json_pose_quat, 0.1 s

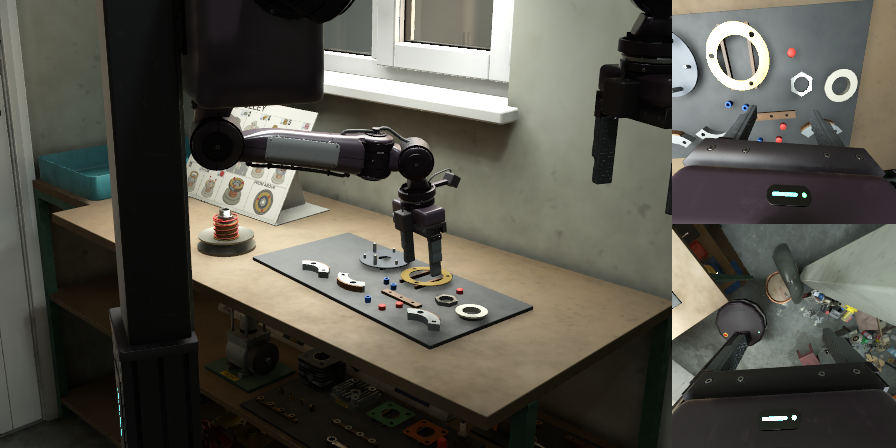R 343 -496 1227, 0 0 -100, 0 -100 0, 110. L 421 185 888, 12 1 -99, 18 -98 1, 77. Base. Camera -236 -1201 1466, 31 90 -31, 94 -33 0
{"right": {"position": [0.343, -0.496, 1.227], "rotation": [0.001, -1.000, 0.000, 0.001], "gripper": 0.110}, "left": {"position": [0.421, 0.185, 0.888], "rotation": [0.001, -0.994, -0.090, -0.059], "gripper": 0.077}, "base": [0.000, 0.000, 0.000]}

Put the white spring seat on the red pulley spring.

{"right": {"position": [0.343, -0.496, 1.226], "rotation": [0.000, -1.000, 0.000, 0.000]}, "left": {"position": [0.450, 0.139, 0.884], "rotation": [-0.006, -0.997, 0.010, -0.072]}}
